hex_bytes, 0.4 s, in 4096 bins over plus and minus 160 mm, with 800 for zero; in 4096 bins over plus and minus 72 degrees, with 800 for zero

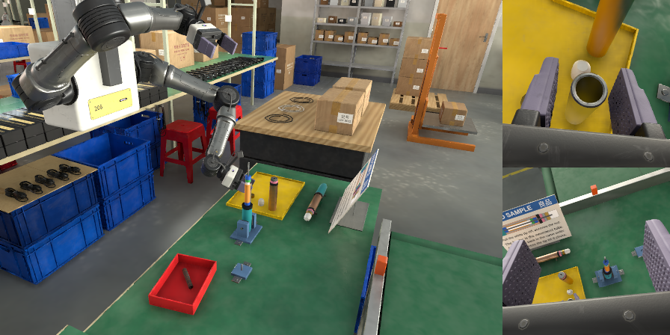R -85 135 1095, 75 42 -51, -56 0 -83, 94. L 12 672 1217, 89 42 -15, -17 0 -99, 47. Base. Camera 1496, 1 44 90, 100 -3 0

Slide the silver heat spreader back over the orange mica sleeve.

8008008008008008000067A37F783F8008008007F0800800800
